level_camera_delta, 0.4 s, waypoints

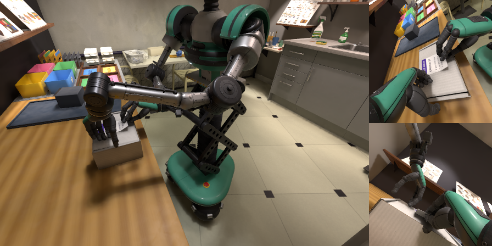R -228 368 555, -73 51 -46, -45 -86 -24, 0, tips 16 40 124, 22 50 126, 4 51 125, -12 46 121, -28 49 110. L -244 370 443, 9 99 -10, 67 -14 -73, 58, tips 15 -10 124, 21 -83 126, 4 -85 126, -12 -84 121, -27 -86 109. Base. Camera 1291, 0 57 82, 100 0 0

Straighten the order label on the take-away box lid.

R499501500500500500501t502517493i499490496m501496498r501498499l500500500 L482490533500502500499t500500500i500500500m501502500r500500500l500500500 B500500500
